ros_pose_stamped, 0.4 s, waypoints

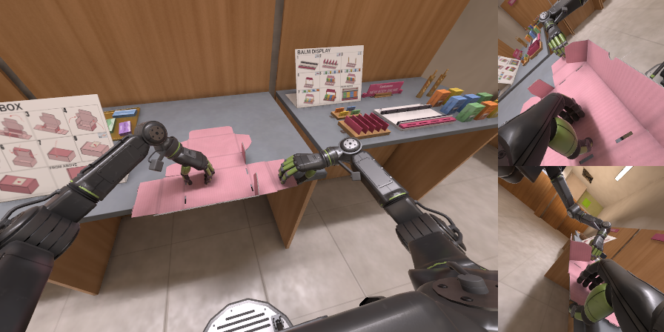R 465 -257 859, 6 49 -87, 8 86 50, 41, tips 15 19 125, 21 74 126, 4 75 126, -12 75 122, -28 77 109. L 535 61 870, 0 10 -99, 1 99 10, 40, tips 15 -19 124, 21 -74 125, 4 -75 125, -12 -74 122, -28 -77 109. Base. Camera 99 -21 1357, 68 -16 -71, -23 -97 0
right_pose: {position: {x: 0.4655, y: -0.2569, z: 0.8594}, orientation: {x: 0.047, y: 0.965, z: 0.257, w: 0.019}}
right_gripper: {position: 0.0408}
right_thumb: {thumb_x: 0.0153, thumb_y: 0.0188, thumb_z: 0.1246}
right_index: {index_x: 0.0211, index_y: 0.0744, index_z: 0.1255}
right_middle: {middle_x: 0.0041, middle_y: 0.0749, middle_z: 0.1255}
right_ring: {ring_x: -0.0124, ring_y: 0.0747, ring_z: 0.1218}
right_little: {little_x: -0.0278, little_y: 0.0767, little_z: 0.1095}
left_pose: {position: {x: 0.5352, y: 0.0614, z: 0.8697}, orientation: {x: -0.003, y: -0.999, z: -0.051, w: 0.001}}
left_gripper: {position: 0.0405}
left_thumb: {thumb_x: 0.0146, thumb_y: -0.0191, thumb_z: 0.1245}
left_index: {index_x: 0.0210, index_y: -0.0744, index_z: 0.1248}
left_middle: {middle_x: 0.0039, middle_y: -0.0748, middle_z: 0.1249}
left_ring: {ring_x: -0.0124, ring_y: -0.0745, ring_z: 0.1216}
left_little: {little_x: -0.0275, little_y: -0.0772, little_z: 0.1092}
base: {forward: 0.0000, left: 0.0000, turn_left: 0.000}

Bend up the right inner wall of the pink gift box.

right_pose: {position: {x: 0.4718, y: -0.2298, z: 0.9253}, orientation: {x: 0.046, y: 0.977, z: 0.205, w: 0.017}}
right_gripper: {position: 0.0401}
right_thumb: {thumb_x: 0.0154, thumb_y: 0.0199, thumb_z: 0.1247}
right_index: {index_x: 0.0206, index_y: 0.0749, index_z: 0.1257}
right_middle: {middle_x: 0.0041, middle_y: 0.0748, middle_z: 0.1253}
right_ring: {ring_x: -0.0124, ring_y: 0.0746, ring_z: 0.1218}
left_pose: {position: {x: 0.5334, y: 0.0656, z: 0.8551}, orientation: {x: -0.003, y: -0.998, z: -0.067, w: 0.004}}
left_gripper: {position: 0.0440}
left_thumb: {thumb_x: 0.0147, thumb_y: -0.0191, thumb_z: 0.1245}
left_index: {index_x: 0.0217, index_y: -0.0819, index_z: 0.1257}
left_middle: {middle_x: 0.0039, middle_y: -0.0738, middle_z: 0.1259}
left_ring: {ring_x: -0.0125, ring_y: -0.0752, ring_z: 0.1217}
left_little: {little_x: -0.0276, little_y: -0.0777, little_z: 0.1093}
